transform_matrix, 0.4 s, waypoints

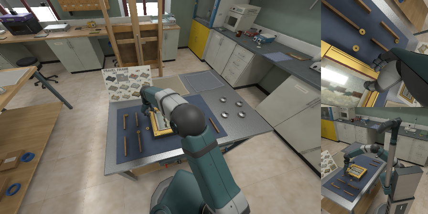R 344 543 125, 43 -35 -83, -45 72 -53, 39, tips 15 20 124, 24 73 125, 6 74 125. Base. Head 36 51. Camera 2 218 776, 51 37 -78, 59 -81 0
matrix: -0.783 -0.449 0.430 0.344 -0.603 0.717 -0.349 0.543 -0.151 -0.533 -0.833 0.125; gripper: 0.039; thumb: 0.015 0.020 0.124; index: 0.024 0.073 0.125; middle: 0.006 0.074 0.125
base: 0.000 0.000 0.000
head: 0.627 0.891

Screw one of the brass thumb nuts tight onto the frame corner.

matrix: -0.972 -0.015 0.233 0.353 -0.082 0.955 -0.283 0.589 -0.218 -0.295 -0.930 0.121; thumb: 0.015 0.019 0.124; index: 0.024 0.074 0.125; middle: 0.006 0.075 0.125
base: 0.000 0.000 0.001
head: 0.629 0.891
